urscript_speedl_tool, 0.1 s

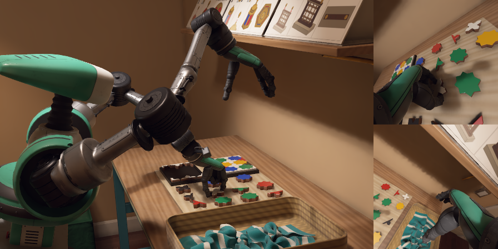R 145 248 1384, 0 100 0, 98 0 21, 96, tips 15 -12 123, 21 106 124, 4 106 125, -13 107 122, -28 104 102. L 55 609 1635, 0 100 0, -82 1 -57, 24, tips 15 -20 124, 15 -73 125, 6 -44 75, -10 -40 66, -21 -39 60. Base. Camera 636, -1 23 97, 100 6 0

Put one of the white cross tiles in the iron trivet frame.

speedl(in_tool([0.000, 0.000, 0.000, 0.00, 0.00, 0.00]), a=5) # right
rq_move(0) # right
set_thumb([0.000, 0.000, 0.000]) # right
set_index([0.000, 0.000, 0.000]) # right
set_middle([0.000, 0.000, 0.000]) # right
set_ring([0.000, 0.000, 0.000]) # right
set_little([0.000, 0.000, 0.000]) # right
speedl(in_tool([0.000, 0.000, 0.000, -0.03, 0.03, -0.03]), a=5) # left
rq_move(207) # left
set_thumb([0.001, -0.020, 0.001]) # left
set_index([0.001, 0.009, 0.000]) # left
set_middle([0.000, 0.000, 0.000]) # left
set_ring([0.000, 0.000, 0.000]) # left
set_little([0.000, 0.000, 0.000]) # left
set_base([0.000, 0.000, 0.00])
